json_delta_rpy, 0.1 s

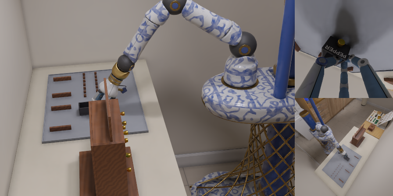R 687 -50 844, 57 2 -82, -3 100 0, 0, tips 0 -10 146, 5 4 146, -6 4 145. Base. Camera 634 1663 1871, -9 -86 -50, -99 12 -3

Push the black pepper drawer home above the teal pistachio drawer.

{"arm": {"position": {"x": -4.9, "y": 5.6, "z": 9.3}, "grip": 0.14}}
